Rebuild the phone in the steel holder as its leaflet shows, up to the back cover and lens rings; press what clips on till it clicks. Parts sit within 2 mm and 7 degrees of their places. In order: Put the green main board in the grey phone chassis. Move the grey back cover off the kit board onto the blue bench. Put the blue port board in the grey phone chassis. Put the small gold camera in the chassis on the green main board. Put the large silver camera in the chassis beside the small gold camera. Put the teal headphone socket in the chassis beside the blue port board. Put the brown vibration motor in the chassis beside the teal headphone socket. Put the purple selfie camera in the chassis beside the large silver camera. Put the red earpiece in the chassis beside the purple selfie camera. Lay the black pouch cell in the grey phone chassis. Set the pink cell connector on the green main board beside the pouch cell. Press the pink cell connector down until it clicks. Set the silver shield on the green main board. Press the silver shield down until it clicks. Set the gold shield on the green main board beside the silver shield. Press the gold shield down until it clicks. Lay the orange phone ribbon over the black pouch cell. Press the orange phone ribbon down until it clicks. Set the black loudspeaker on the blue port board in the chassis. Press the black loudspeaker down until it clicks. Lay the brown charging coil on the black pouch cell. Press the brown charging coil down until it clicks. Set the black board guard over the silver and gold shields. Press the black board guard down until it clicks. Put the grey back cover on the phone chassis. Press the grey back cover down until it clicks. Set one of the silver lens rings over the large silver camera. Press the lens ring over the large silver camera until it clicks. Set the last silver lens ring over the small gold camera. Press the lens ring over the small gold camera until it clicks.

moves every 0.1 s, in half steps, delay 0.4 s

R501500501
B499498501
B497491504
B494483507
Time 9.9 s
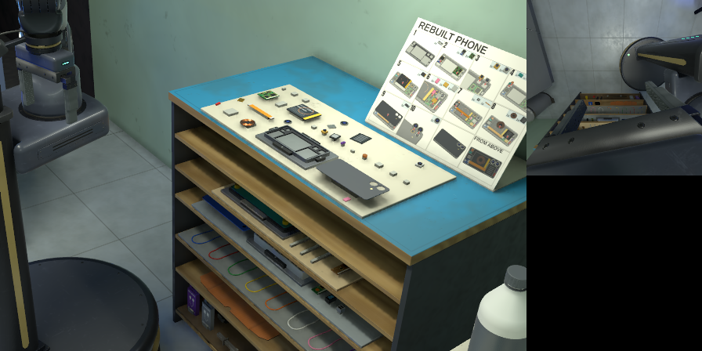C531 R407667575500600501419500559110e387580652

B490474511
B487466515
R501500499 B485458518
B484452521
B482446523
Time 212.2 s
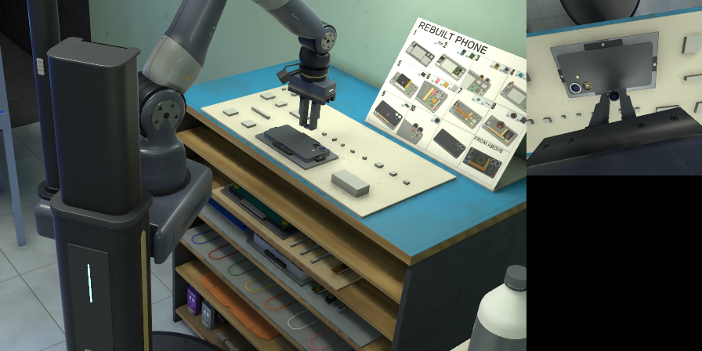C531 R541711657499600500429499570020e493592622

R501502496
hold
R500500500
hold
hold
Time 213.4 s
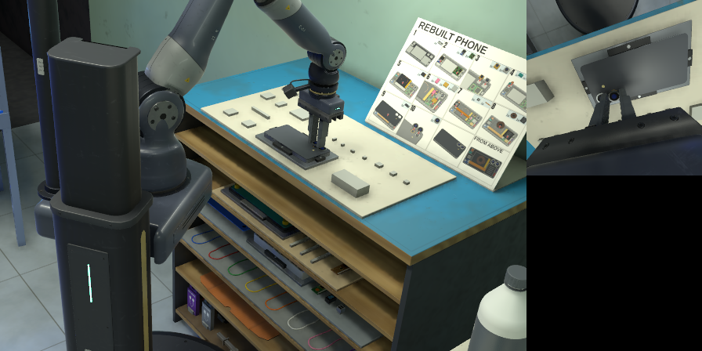C531 R545716647499600500439500579020e497593619

hold
hold
R499494499
R499492499500500500475
R499494499
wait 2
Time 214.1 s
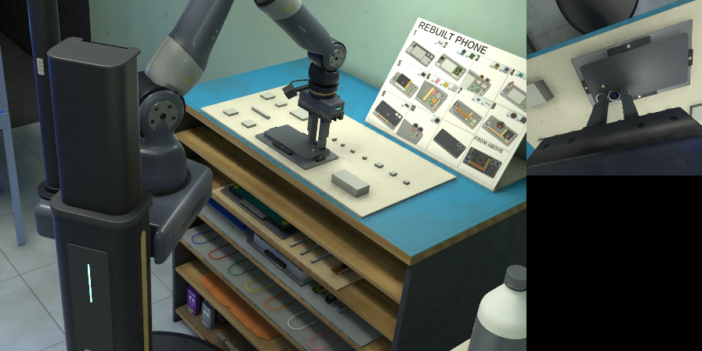C531 R545716647499600500439500579025e497593620

hold
hold
hold
hold
hold
hold
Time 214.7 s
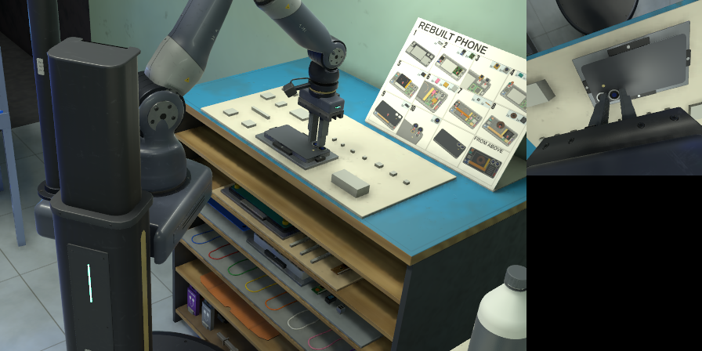C531 R545715647499600500439500579021e497593619

R499502499
R499506499
R500508500
R500508500
R500510500
R500512500
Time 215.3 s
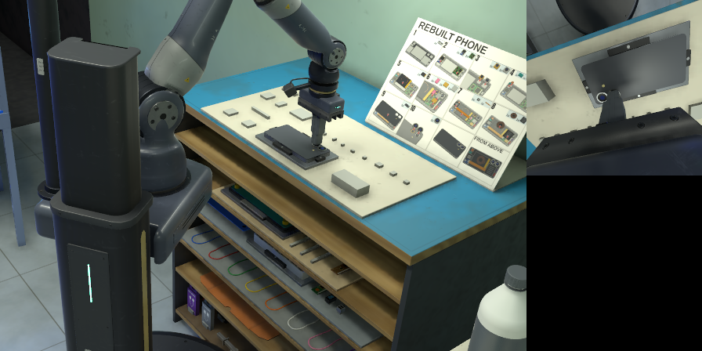C531 R545715647499600500439500579000e497593619

R499512499
hold
hold
R500500500500500500540
R497488503500500500540
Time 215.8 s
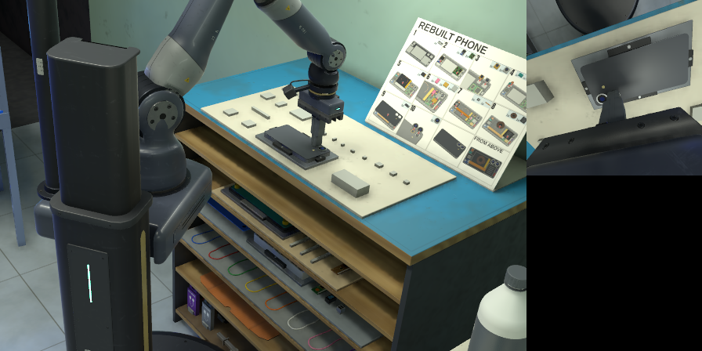C531 R545716647499600500439500579000e498593620

R488462511500500500540
R477438520500500500540
R472428526500500500540
R472432526500502500540
R482450516500502500540
R493472505500500500540
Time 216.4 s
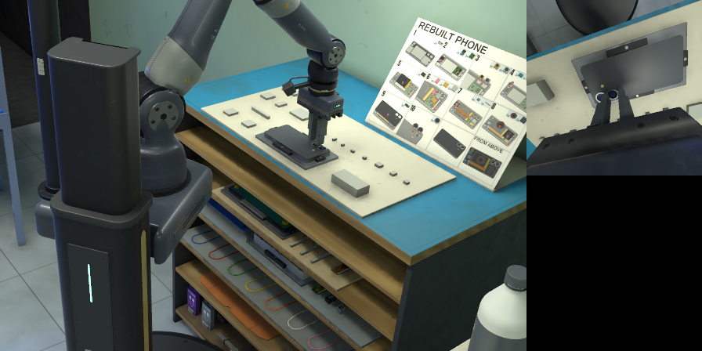C531 R544712648499600500439500579021e495592619

R500488500500500500533
R500494500
hold
hold
hold
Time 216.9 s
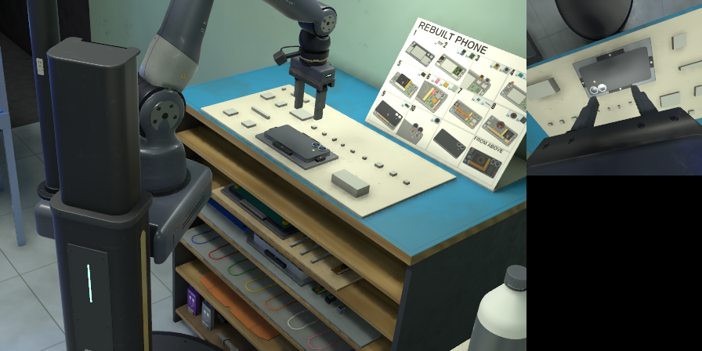C531 R538698653499600499440500580066e485586616

hold
hold
hold
hold
hold
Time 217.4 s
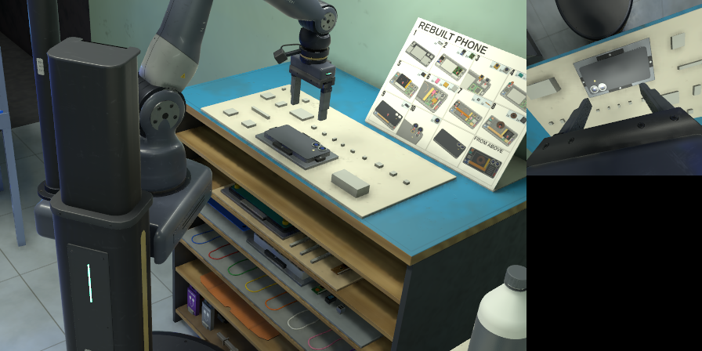C531 R539697653499600500440500580090e484586616

hold
hold
hold
hold
hold
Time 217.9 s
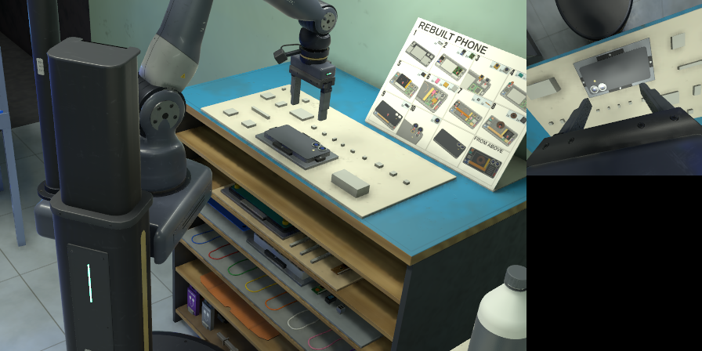C531 R539697653499600500440500580090e484586616

done
